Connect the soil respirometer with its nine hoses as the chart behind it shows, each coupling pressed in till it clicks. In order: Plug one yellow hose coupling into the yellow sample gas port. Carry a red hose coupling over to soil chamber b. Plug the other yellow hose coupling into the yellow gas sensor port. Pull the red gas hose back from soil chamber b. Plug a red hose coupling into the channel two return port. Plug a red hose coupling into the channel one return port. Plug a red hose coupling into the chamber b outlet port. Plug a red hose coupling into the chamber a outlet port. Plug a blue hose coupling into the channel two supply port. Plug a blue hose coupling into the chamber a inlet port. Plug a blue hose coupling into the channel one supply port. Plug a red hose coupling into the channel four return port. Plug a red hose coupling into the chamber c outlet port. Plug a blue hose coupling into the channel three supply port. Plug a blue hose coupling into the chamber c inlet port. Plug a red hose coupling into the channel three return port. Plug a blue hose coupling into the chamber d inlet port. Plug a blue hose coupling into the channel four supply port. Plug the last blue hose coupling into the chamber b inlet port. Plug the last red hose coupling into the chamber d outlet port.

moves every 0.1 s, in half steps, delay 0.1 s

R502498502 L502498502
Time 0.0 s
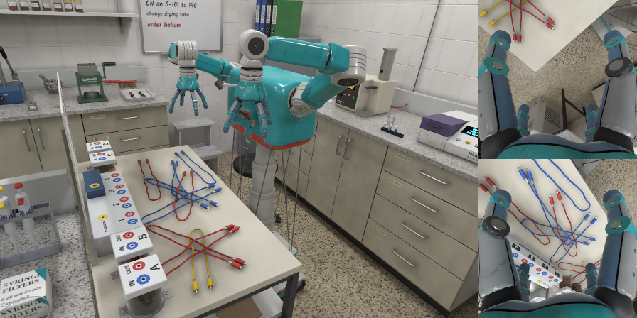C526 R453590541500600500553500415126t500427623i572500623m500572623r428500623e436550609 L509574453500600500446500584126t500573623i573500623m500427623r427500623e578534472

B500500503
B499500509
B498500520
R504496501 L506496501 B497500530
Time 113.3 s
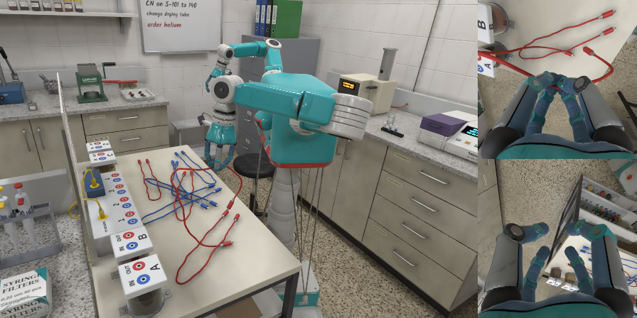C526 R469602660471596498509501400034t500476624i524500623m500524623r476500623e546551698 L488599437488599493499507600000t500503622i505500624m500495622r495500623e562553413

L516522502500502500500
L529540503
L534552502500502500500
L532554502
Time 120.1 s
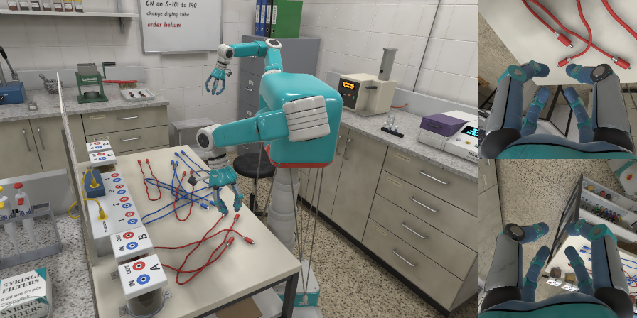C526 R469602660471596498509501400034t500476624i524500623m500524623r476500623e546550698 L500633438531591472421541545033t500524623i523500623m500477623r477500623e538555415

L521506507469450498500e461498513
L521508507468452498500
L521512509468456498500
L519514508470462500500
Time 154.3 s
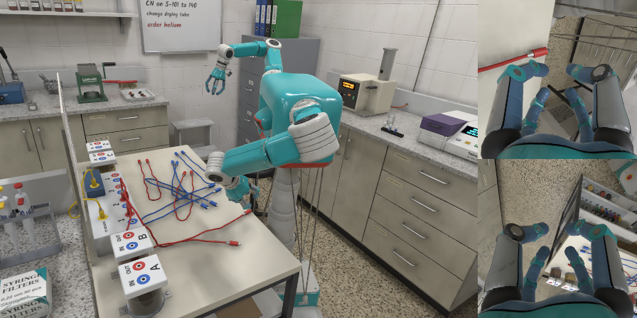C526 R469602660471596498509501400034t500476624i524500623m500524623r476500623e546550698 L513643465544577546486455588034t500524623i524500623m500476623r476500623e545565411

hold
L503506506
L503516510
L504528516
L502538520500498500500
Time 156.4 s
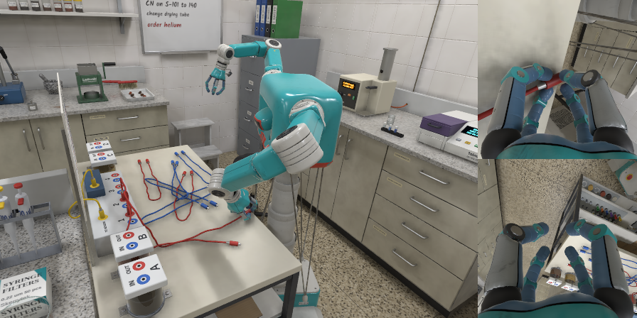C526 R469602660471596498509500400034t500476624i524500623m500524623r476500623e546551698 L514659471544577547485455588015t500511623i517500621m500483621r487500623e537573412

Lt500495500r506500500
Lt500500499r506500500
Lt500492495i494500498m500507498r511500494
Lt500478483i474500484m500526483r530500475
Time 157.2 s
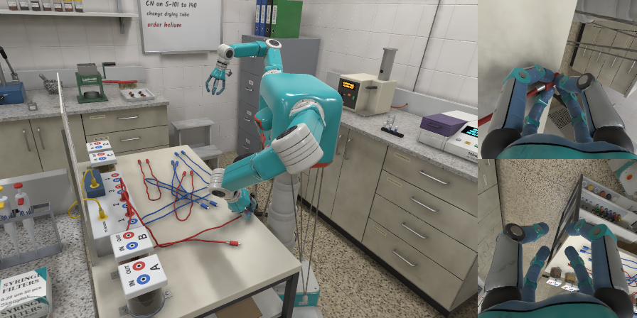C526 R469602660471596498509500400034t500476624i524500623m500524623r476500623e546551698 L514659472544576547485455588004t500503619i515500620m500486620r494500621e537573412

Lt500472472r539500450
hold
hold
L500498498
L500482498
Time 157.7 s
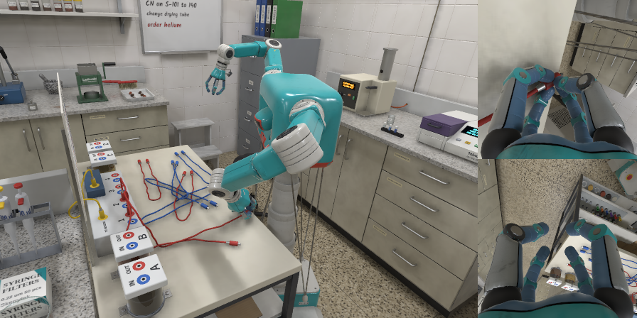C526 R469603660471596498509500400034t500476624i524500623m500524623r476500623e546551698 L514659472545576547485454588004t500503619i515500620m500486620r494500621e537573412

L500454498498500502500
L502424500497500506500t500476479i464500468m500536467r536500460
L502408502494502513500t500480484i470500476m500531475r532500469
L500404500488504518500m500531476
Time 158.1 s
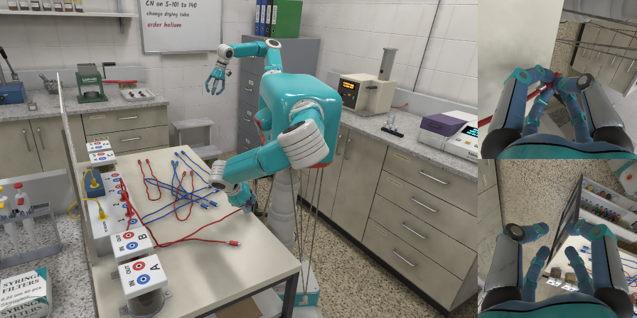C526 R469602660471596498509501400034t500476624i524500623m500524623r476500623e546551698 L514648471542579546486456589003t500502619i514500620m500486620r494500621e544565411

L495414495485504524500
L489424491481506528500
L480436484478508531500m500531475
L471446477478508533500
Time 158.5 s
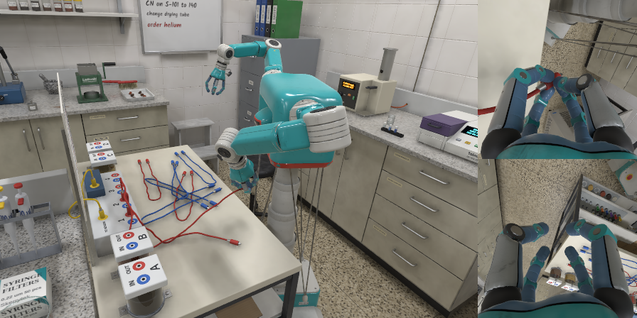C526 R469602660471596498509501400034t500476624i524500623m500524623r476500623e546551698 L512630470527590534498465594003t500502619i514500620m500486621r494500621e555558412

L462458466478508533500
L452468457476508531500
L437476445476508531500
L421480433476508531500
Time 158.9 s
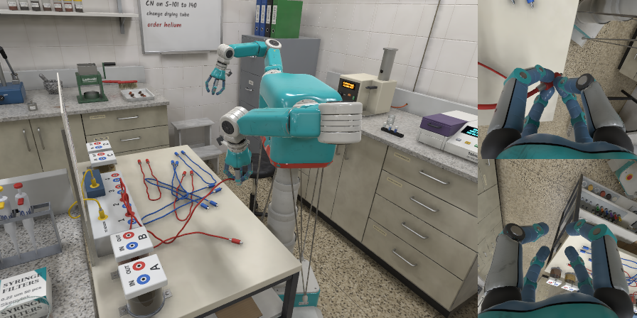C526 R469602660471596498509501400034t500476624i524500623m500524623r476500623e546551698 L502623462505598517510482598003t500502619i514500620m500486621r494500621e559556412

L410484422476508531500
L403486417473510529500t500478482i468500473m500533472r534500466
L401486415473510529500t500476479i465500468m500536467r536500460
L401484415473508529500t500473474i462500462m500539461r538500453e470498502
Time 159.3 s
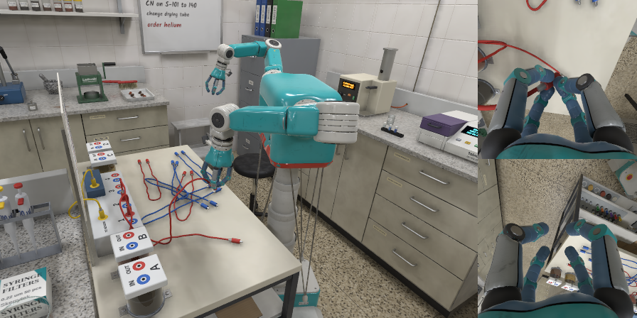C526 R469602660471596498509501400034t500476624i524500623m500524623r476500623e546551698 L481620445483599500518503598003t500502619i514500620m500486621r494500621e554556412

L401484415471508530500t500472472i461500459m500540458r539500450e470498502
L403484417471508530500e470508500
L412492422471508530500r539500451e470512500
L419496429471508528500
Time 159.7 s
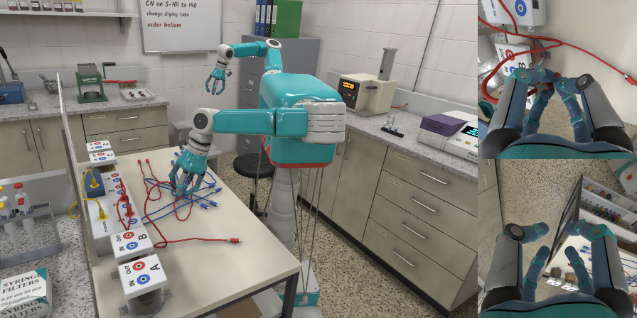C526 R469602660471596498509500400034t500476624i524500623m500524623r476500623e546550698 L459617427462591483520526594003t500502619i514500620m500486621r494500621e547557413

L426506441477506523500
L433518450482504518500
L443532459487502512500
L451540466
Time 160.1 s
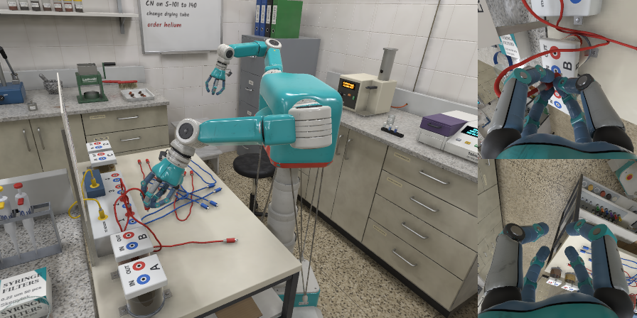C526 R469602660471596498509500400034t500476624i524500623m500524623r476500623e546550698 L443619414448580471518544588003t500502619i514500620m500486621r494500621e539561413

L467534478498502502500t500474475i463500463m500538462r538500455
L480524488t500478481i467500472m500534471r534500465
L491510495t500480484i470500476m500531475r532500469
hold
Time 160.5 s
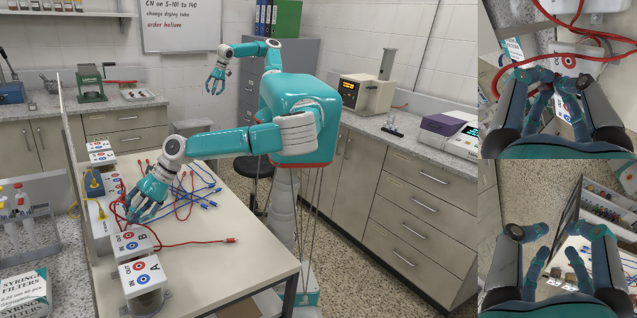C526 R469602660471596498509501400034t500476624i524500623m500524623r476500623e546550698 L436626410447579470519545587003t500502619i514500620m500486621r494500621e534564414

hold
hold
L499506504500498504500
L497514508501496506500
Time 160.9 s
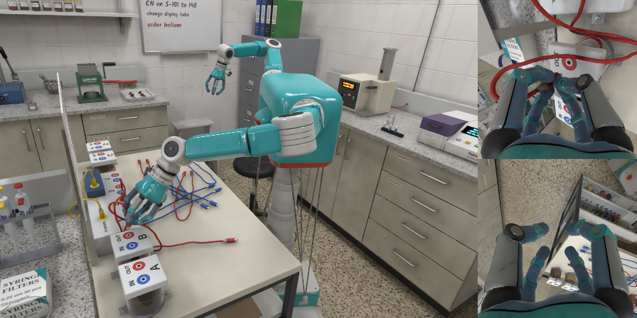C526 R469602660471596498509501400034t500476624i524500623m500524623r476500623e546550698 L436627410446579470517545587003t500502619i514500620m500486621r494500621e534565414

L497520510499496508500
L497520508499496508500
L497518504
L498512502500498502500
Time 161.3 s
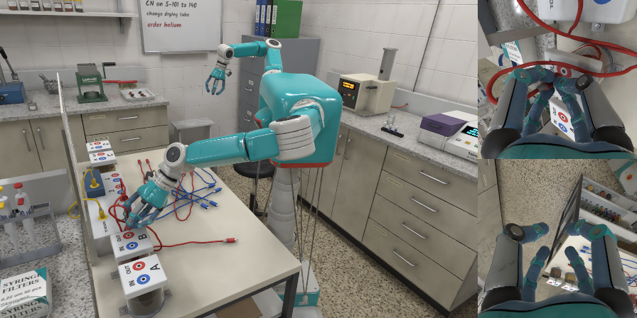C526 R469602660471596498509501400034t500476624i524500623m500524623r476500623e546550698 L435631412443576468513546588003t500502619i514500620m500486621r494500621e533567414

L500510496
L499508492
L499506494502500498500
L502510500504500498500
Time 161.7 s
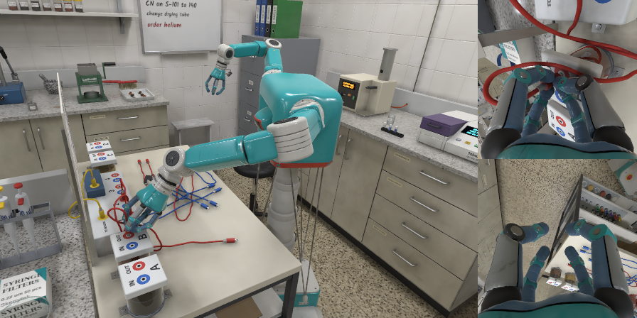C526 R469602660471596498509501400034t500476624i524500623m500524623r476500623e546550698 L434633411443576468512546588003t500502619i514500620m500485621r494500621e532568414

L500518500506500497500t500477480i467499471m500535469r535500463
L500526498508500497500t500475476i464500465m500538463r538500456
L502534498507500495500t500473472i461500460m500540457r539500450
L500540500
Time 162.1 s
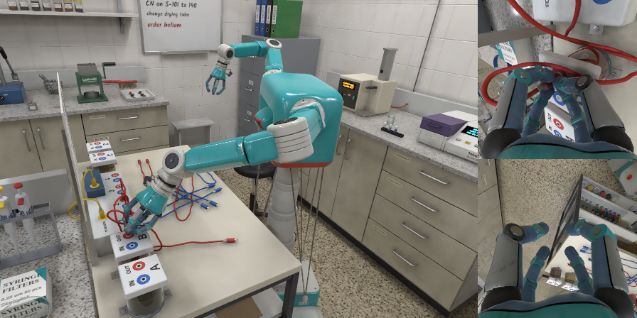C526 R470602661471596498509500400034t500476624i524500623m500524623r476500623e546550698 L435635411443577471512543590003t500502619i514500620m500485621r494500621e532569414

L500540500m500540458r539500451
L500532500t500473473
L500522502500502496500
L500512502496500497500
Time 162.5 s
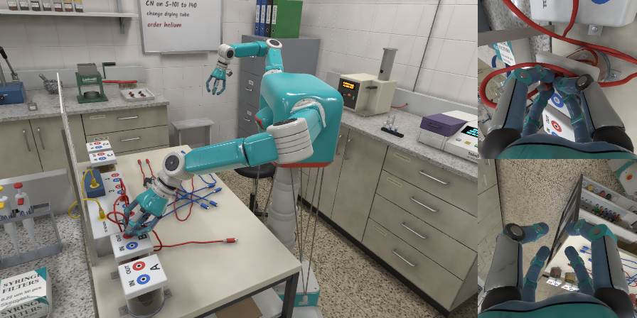C526 R469603661471596498509500400034t500476624i524500623m500524623r476500623e546550698 L434635411443577471512543589003t500502619i514500620m500485621r494500621e532569414

L500506502496500499500
L502504502496500500500e494494503
L502502502e494494503
L500502502498502498500e500502500
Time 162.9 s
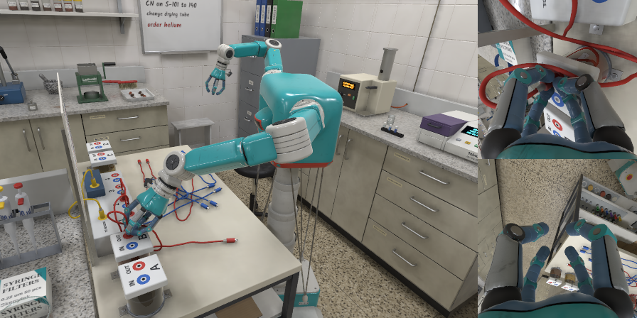C526 R469602660471596498509501400034t500476624i524500623m500524623r476500623e546551698 L435635411443576468512546588003t500502619i514500620m500485621r494500621e532568414

Le498504500
hold
hold
L500498502
L502494502t500474473i462500460m500540459r539500452
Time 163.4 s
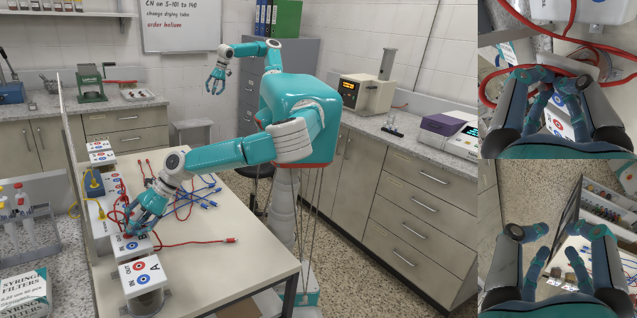C526 R469602660471596498509501400034t500476624i524500623m500524623r476500623e546551698 L435635411443576468512546588003t500502619i514500620m500485621r494500621e532568414

L502492502500500500500t500483483i469500473m500533472r531500468
Lt500503498i489500493m500512492r507500492
L500492502t500520504i507500502m500493502r485500502
Lt500521505i510500503m500490503r482500503
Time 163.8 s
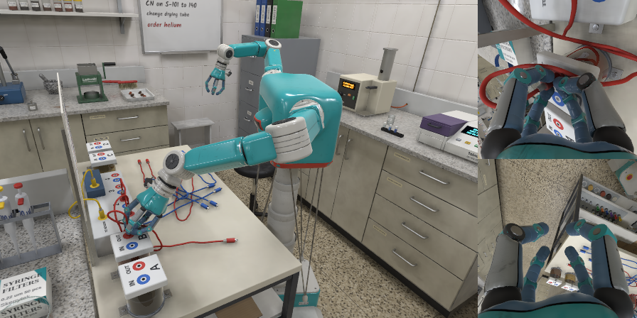C526 R469602660471596498509501400034t500476624i524500623m500524623r476500623e546551698 L435635411443576468513546588009t500506618i515500621m500484621r492500620e532568414

Li511500503m500490502r485500503
Lt500511503m500492502
Lt500509502i503500500m500498500r494500501
Lt500509502i499500500m500501500r494500501
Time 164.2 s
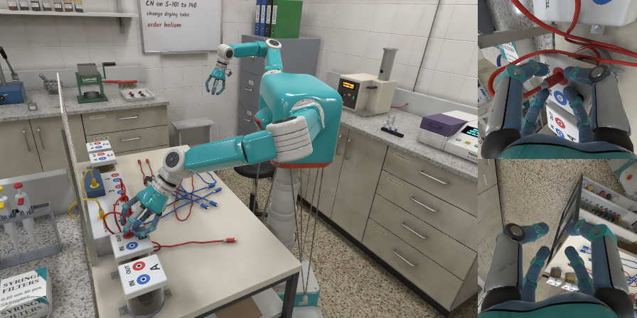C526 R469602660471596498509501400034t500476624i524500623m500524623r476500623e546551698 L434634411443576468512546588032t500520622i525500623m500474624r479500622e532568414

L504502500r494500501
L504500500t500509503i499500500
L508492503r495500501
L515484508
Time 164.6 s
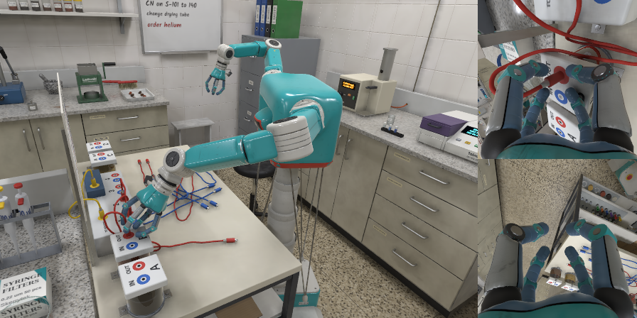C526 R469602660471596498509501400034t500476624i524500623m500524623r476500623e546551698 L435633411443576468513546588036t500525623i524500623m500476623r474500623e533567414

L522470511r501500501
L528460515t500499500r503500500
L532456518t500495499
L532458518
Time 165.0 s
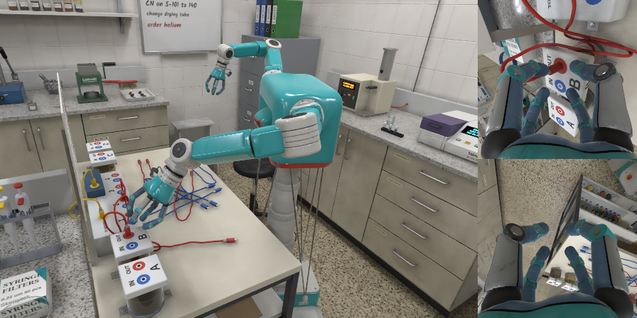C526 R469602660471596498509501400034t500476624i524500623m500524623r476500623e546551698 L440626414443576468513546588038t500528624i524500623m500476623r475500624e538564413

L532458518t500496499
L532460518
L530464516502498500500
L528470517504496500500
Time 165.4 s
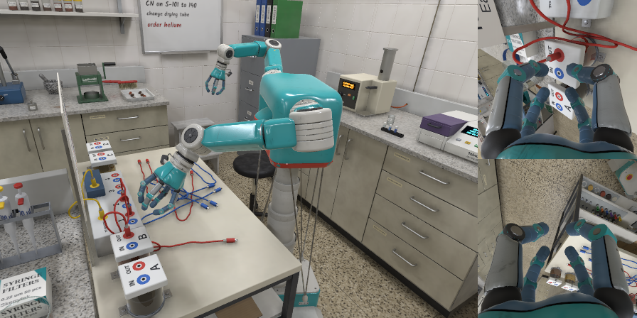C526 R469602660471596498509501400034t500476624i524500623m500524623r476500623e546551698 L447618418443576468512546588034t500524623i524500623m500476623r476500623e545560412

L526476515510488499500
L526480515518478496500
L528482513525468493500
L530488514531460492500
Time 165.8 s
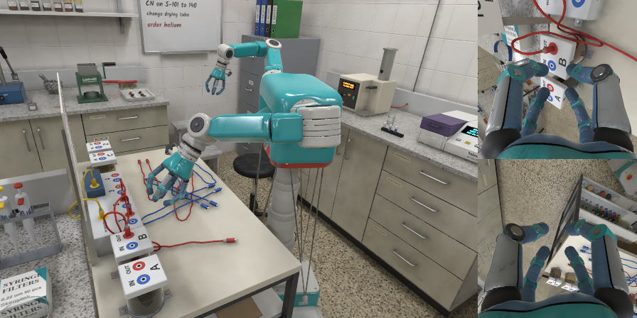C526 R469602660471596498509501400034t500476624i524500623m500524623r476500623e546551698 L453614421450581470500535594034t500524623i524500623m500476623r476500623e548558412

L530492514533454492500
L528496515533450490500
L528500513531448488500
L530504512527448489500
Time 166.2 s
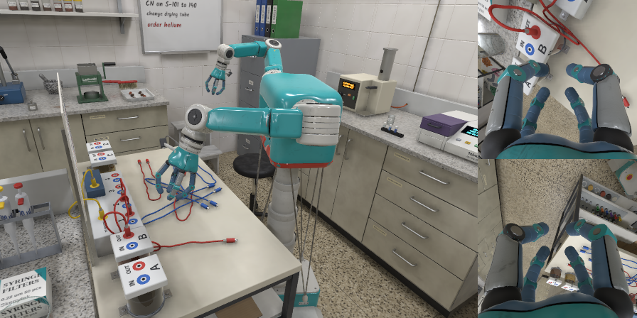C526 R469602660471596498509501400034t500476624i524500623m500524623r476500623e546551698 L460613424467591475467513593034t500524623i524500623m500476623r476500623e546558413

L530508512525446487500e486494504
L530512512523446487500
L528512513518444486500
L528516511516444484500
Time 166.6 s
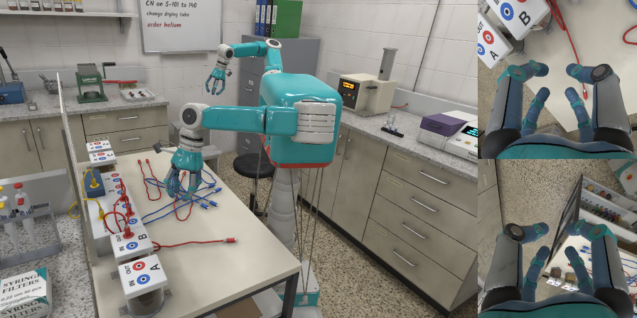C526 R469602660471596498509501400034t500476624i524500623m500524623r476500623e546551698 L467616427486597481433505574034t500524623i524500623m500476623r476500623e543557413

L525518509514444484500
L526518511512444484500
L526518511508444483500
L526518511506444481500
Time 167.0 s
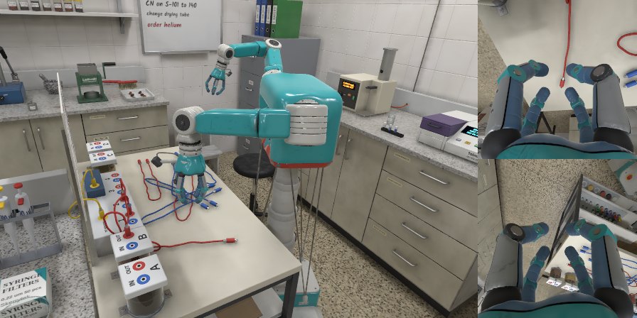C526 R469602660471596498509501400034t500476624i524500623m500524623r476500623e546551698 L472620429505599487409510541034t500524623i524500623m500476623r476500623e539558414

L525520509504442479500
L525522509501444478500
L523522509499446478500
L523520509495444478500e477502507
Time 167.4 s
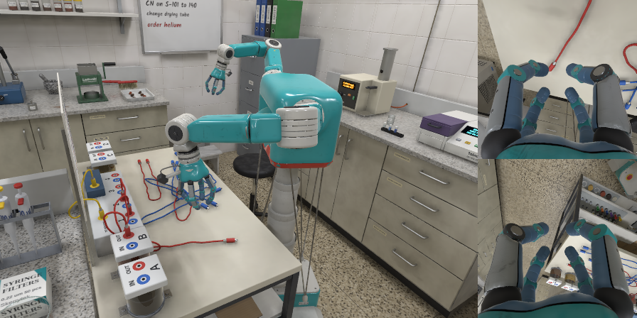C526 R469602660471596498509501400034t500476624i524500623m500524623r476500623e546551698 L478625431525597494403525501034t500524623i524500623m500476623r476500623e534561415

L523522509491446477500e475504507
L523522509489446475500
L523524509489446473500
L523524509487448473500
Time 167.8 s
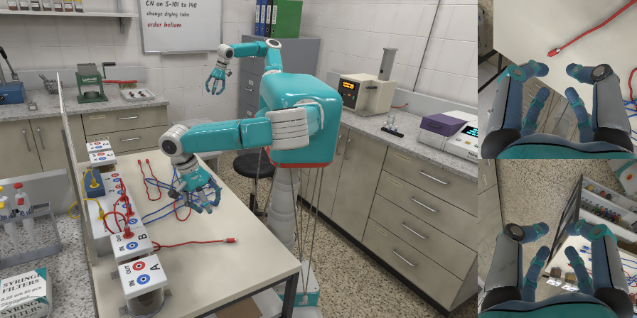C526 R469602660471596498509501400034t500476624i524500623m500524623r476500623e546550698 L483630433543590501417540461034t500524623i524500623m500476623r476500623e529563416

L523524509482450472500
L521524509480454472500
L521526507483460476500
L521528507485468480500
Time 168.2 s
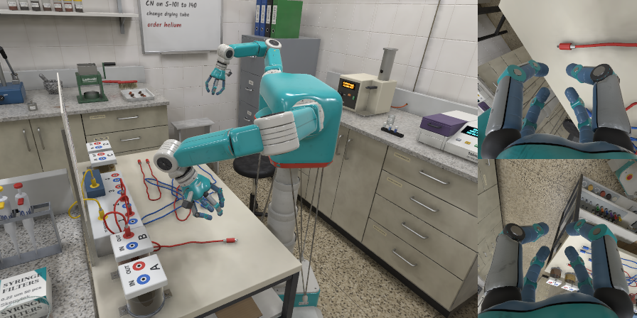C526 R469602660471596498509501400034t500476624i524500623m500524623r476500623e546550698 L488636435559581507445546431034t500524623i524500623m500476623r476500623e524567418

L521526507488480487500
L521526509493490493500
L519524510498494496500
L517520506
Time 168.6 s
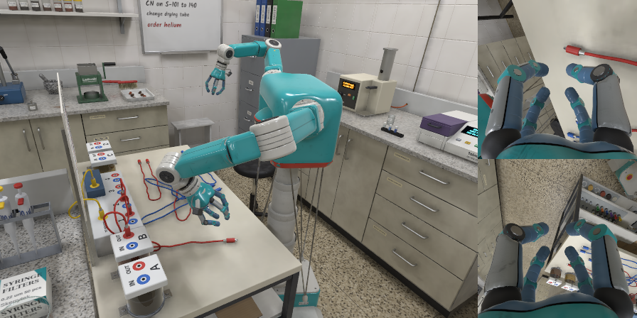C526 R469602660471596498509501400034t500476624i524500623m500524623r476500623e546550698 L492642437564577509456545423034t500524623i524500623m500476623r476500623e523570418

L510510503
L504502501
hold
hold
L506510497500504500500
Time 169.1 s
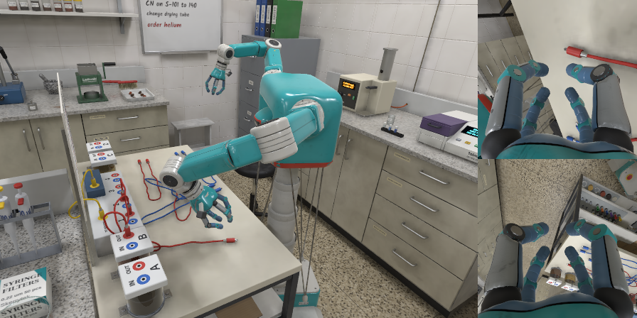C526 R469602660471596498509501400034t500476624i524500623m500524623r476500623e546550698 L494643438564577509456545422034t500524623i524500623m500476623r476500623e524570417

L513524492500506500500
L519538490500508500500
L523546489500508500500
L521548491500506502500
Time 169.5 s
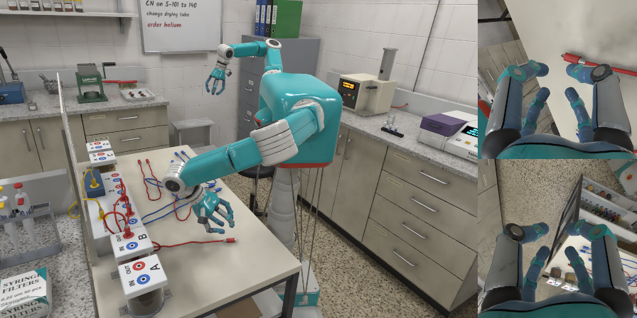C526 R469602660471596498509501400034t500476624i524500623m500524623r476500623e546550698 L496650436564576506453545425034t500524623i524500623m500476623r476500623e524573417

L515544494500504502500
L510534497500502500500
L506524499
L504514500
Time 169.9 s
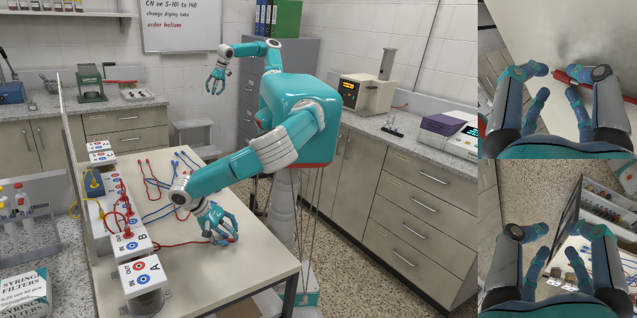C526 R469602660471596498509500400034t500476624i524500623m500524623r476500623e546550698 L499658435564577504451545426031t500521622i524500623m500476623r478500623e523576417

L506512499t500498502i495500500m500505500r503500501
Lt500499502e496500502
Lt500499502i495500500m500505500
Lt500506502i494500500m500506500r495500502
